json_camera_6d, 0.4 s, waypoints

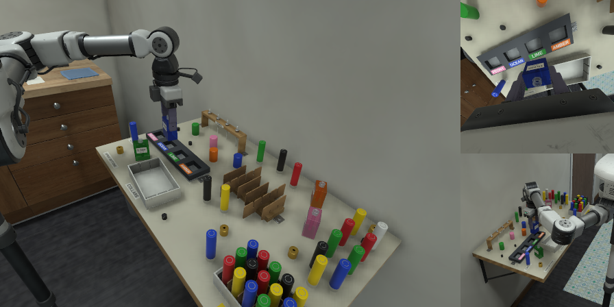R -180 -92 775, -7 82 56, 50 51 -69, 46. Base. Camera 521, 7 -82 -56
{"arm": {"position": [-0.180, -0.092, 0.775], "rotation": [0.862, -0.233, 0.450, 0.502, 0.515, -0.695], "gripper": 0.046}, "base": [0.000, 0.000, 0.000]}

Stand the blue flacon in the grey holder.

{"arm": {"position": [-0.203, -0.094, 0.859], "rotation": [0.781, -0.306, 0.545, 0.621, 0.480, -0.620], "gripper": 0.036}, "base": [0.000, 0.000, 0.000]}
